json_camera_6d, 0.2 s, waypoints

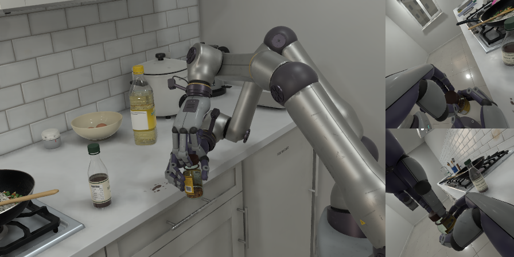R -2 124 1125, 20 61 -77, -98 14 -15, 40, tips 17 22 137, 25 77 138, 5 78 137, -14 77 134. L -11 71 1107, 9 93 36, 36 -37 86, 31, tips 16 -25 137, 24 -72 138, 5 -74 138, -11 -28 71. Camera 1505, -7 -93 -35
{"right": {"position": [-0.002, 0.124, 1.125], "rotation": [-0.016, -0.783, -0.621, -0.979, 0.139, -0.151], "gripper": 0.040, "thumb": [0.017, 0.022, 0.137], "index": [0.025, 0.077, 0.138], "middle": [0.005, 0.078, 0.137], "ring": [-0.014, 0.077, 0.134]}, "left": {"position": [-0.011, 0.071, 1.107], "rotation": [-0.930, -0.050, 0.365, 0.357, -0.365, 0.860], "gripper": 0.031, "thumb": [0.016, -0.025, 0.137], "index": [0.024, -0.072, 0.138], "middle": [0.005, -0.074, 0.138], "ring": [-0.011, -0.028, 0.071]}}

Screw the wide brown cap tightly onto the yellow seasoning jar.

{"right": {"position": [-0.002, 0.124, 1.124], "rotation": [-0.016, -0.783, -0.621, -0.979, 0.139, -0.151], "gripper": 0.025, "thumb": [0.016, 0.056, 0.127], "index": [0.024, 0.058, 0.133], "middle": [0.005, 0.068, 0.134], "ring": [-0.013, 0.071, 0.132]}, "left": {"position": [-0.010, 0.073, 1.107], "rotation": [-0.930, -0.049, 0.365, 0.357, -0.365, 0.860], "gripper": 0.017, "thumb": [0.020, -0.059, 0.126], "index": [0.023, -0.054, 0.132], "middle": [0.005, -0.057, 0.130], "ring": [-0.011, -0.028, 0.070]}}
